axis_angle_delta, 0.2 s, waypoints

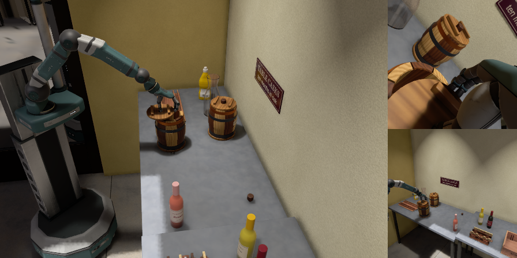R 551 423 248, 11 -6 -99, 66 75 2, 55, tips 15 13 124, 24 83 125, 6 83 125. Base. Camera 1565 -633 1169, -50 64 -58, 78 62 1

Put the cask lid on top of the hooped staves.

position: 0.6 1.8 -0.2; rotation: 0.78 0.63 0.00 1.0; gripper: 4.0; thumb: 0.2 3.5 -0.9; index: -0.1 -1.6 -0.2; middle: 0.0 -1.8 -0.5
base: 0.0 0.0 0.0
